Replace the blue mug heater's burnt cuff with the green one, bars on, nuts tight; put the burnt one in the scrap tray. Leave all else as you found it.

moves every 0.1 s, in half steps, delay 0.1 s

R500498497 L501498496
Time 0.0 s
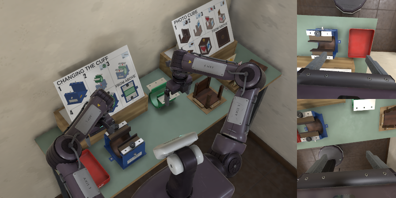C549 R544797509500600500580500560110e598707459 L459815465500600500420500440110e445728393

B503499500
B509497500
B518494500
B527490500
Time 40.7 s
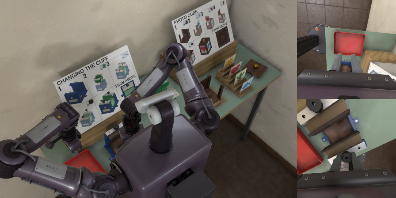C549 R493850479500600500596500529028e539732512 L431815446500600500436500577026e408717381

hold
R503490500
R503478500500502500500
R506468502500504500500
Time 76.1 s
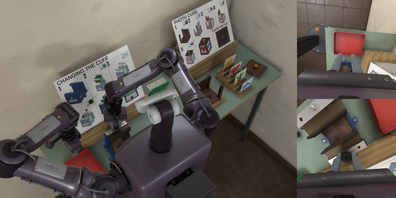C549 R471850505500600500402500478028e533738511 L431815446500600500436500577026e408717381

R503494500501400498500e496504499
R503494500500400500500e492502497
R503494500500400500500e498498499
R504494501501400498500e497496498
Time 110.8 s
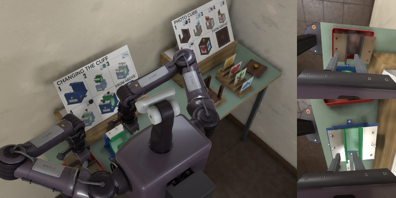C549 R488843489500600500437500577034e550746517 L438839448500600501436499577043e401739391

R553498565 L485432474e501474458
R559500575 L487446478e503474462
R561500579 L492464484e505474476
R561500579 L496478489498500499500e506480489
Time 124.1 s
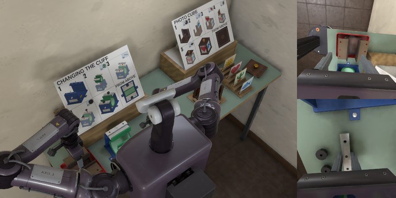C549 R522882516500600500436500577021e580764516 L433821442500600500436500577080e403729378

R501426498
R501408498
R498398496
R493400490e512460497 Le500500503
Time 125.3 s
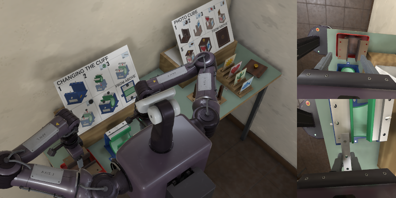C549 R505845495500600500436500577021e569751519 L433821442500600500436500577080e403729378

R452498434e413486492
R466498452
R482498471
R494500488
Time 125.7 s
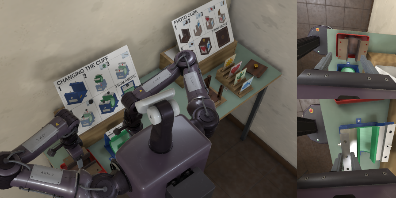C549 R494845480500600500436500577021e550748518 L433821441500600500436500577080e403729378

hold
R503498500
hold
hold
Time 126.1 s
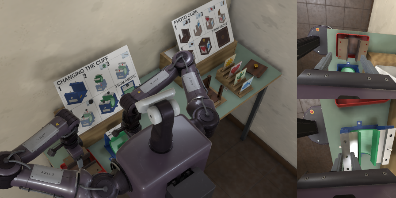C549 R493845479500600500436500577021e549749517 L433821442500600500436500577080e403729378

hold
hold
R503500500
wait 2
R503498500
hold
R503502500
R503508500
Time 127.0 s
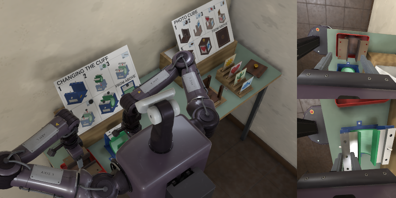C549 R493845479500600500436500577021e549749517 L433821441500600500436500577080e403729378

R503516500
R501520498
R501520498
R503522500
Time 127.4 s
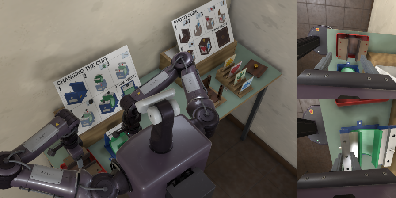C549 R493849479500600500436500577021e548751517 L433821441500600500436500577080e403729378

R503520500
R501516498
R501510498
R503504500
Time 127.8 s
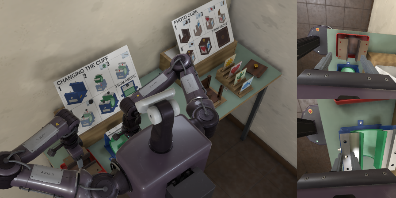C549 R493853479500600500436500577021e548753517 L433821442500600500436500577080e403729378

hold
hold
R503502500500500500512
hold
hold
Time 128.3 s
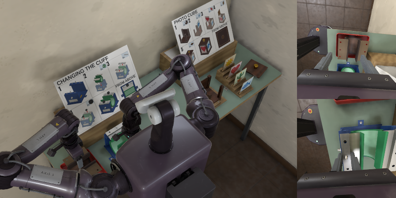C549 R493854479500600500436500577021e547754517 L433821441500600500436500577080e403729378

hold
hold
hold
hold
hold
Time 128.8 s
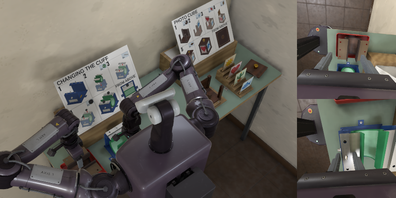C549 R493854479500600500436500577033e547754517 L433821442500600500436500577080e403729378

R501488498
R503474500
R503458500
R504448501500496500509
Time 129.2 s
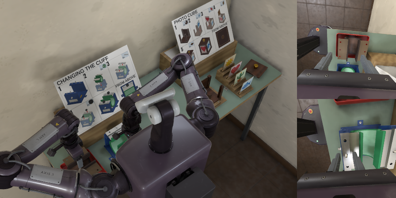C549 R493851479500600500436500577033e548752517 L433821442500600500436500577080e403729378

R515458506500486500500
R526474515500472500500e530474503
R543488525500448500500
R559496538500428500500
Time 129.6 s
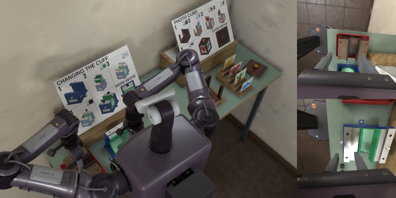C549 R497842482500600500424500565042e553747518 L433821441500600500436500577080e403729378

R572500547500414500500
R580500550500404500500
R581500552500402500500e596488485
R578500549500404500500e596492480
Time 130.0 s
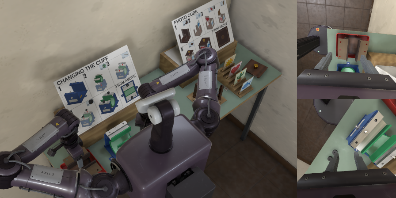C549 R513843492500600500400500503042e572744518 L433821442500600500436500577080e403729378

R574498548500406500500e595500474
R572500547501406498500e587506471
R570508543503404500500e573512467
R563518540502402501500e561516469
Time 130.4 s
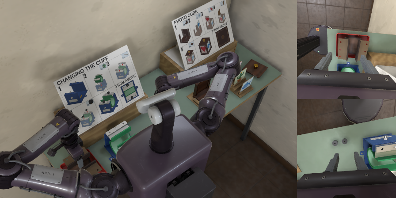C549 R529843503500600500423500436042e594744512 L433821442500600500436500577080e403729378

R550534530500400500500e541530479
R539552522501398498500e527540488
R525568514501398498500e507540498 Le499502502
R510580507500400500500e488534509
